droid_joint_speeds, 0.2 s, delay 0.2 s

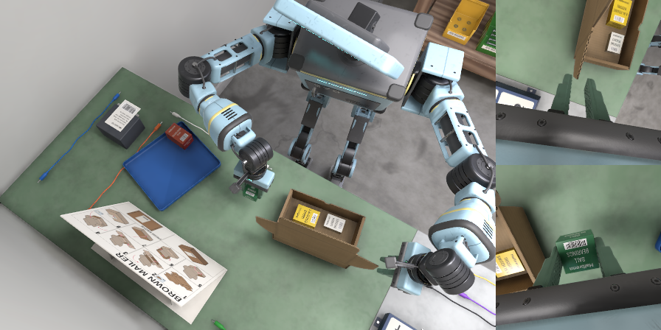R joints 134 33 -98 98 94 -85 68, 549 -146 119, 16 -2 -99, -6 -100 1, 45. L joints 129 30 -76 46 107 -105 -66, 642 267 226, -4 -40 -92, -100 -2 6, 20. Torso joints 384. Base. Camera 908 50 1232, -36 -20 -91, -40 92 -5

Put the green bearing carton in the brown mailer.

[-0.08, -0.87, -0.01, -0.95, 0.04, 0.03, -0.08, 0.61, 0.00, 0.01, 0.00, 0.01, 0.00, 0.00, 0.01, 0.82, 0.000, 0.000, 0.000, 0.00]
